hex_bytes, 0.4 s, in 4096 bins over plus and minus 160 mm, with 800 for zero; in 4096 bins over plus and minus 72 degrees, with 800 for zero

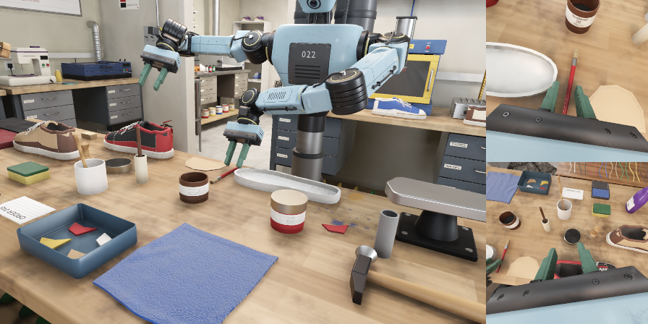R -285 114 1017, -28 74 -61, -96 -20 20, 40. L -17 324 910, -29 78 -56, -88 2 48, 30. Camera 359, 1 33 94, 100 -3 0

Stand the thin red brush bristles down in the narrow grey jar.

8027FE801800800800A3D7F5804819800800800B96
